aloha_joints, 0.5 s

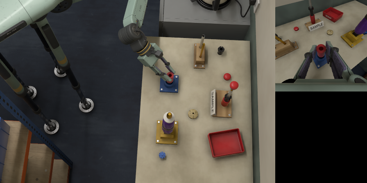R joints 11 84 74 124 130 83 -61, 415 -548 113, 26 -72 -64, -94 -33 -1, 28. Torso joints 573. Base. Camera -29 -1035 1753, 17 29 -94, 81 -58 -3
[0.198, 1.474, 1.287, 2.165, 2.265, 1.442, -1.057, 0.23, 0.573, 0.000, 0.000, 0.000]

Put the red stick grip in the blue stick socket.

[0.179, 1.429, 1.353, 2.185, 2.335, 1.413, -1.071, 0.00, 0.573, 0.000, 0.000, 0.000]
